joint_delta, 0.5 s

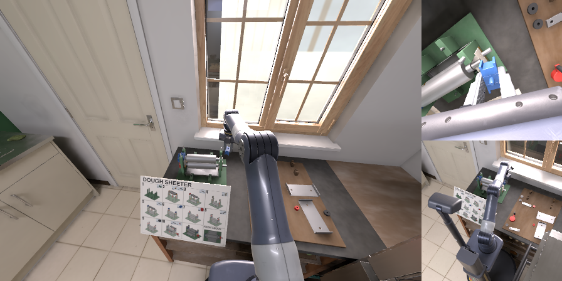R joints -11 59 38 0 83 25, 674 124 232, -1 0 -100, -23 -97 0, 25. Torso joints 559. Base. Camera 28 163 798, 78 8 -61, 10 -99 0

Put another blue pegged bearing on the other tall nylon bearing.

R464540445498516382488 B500500500
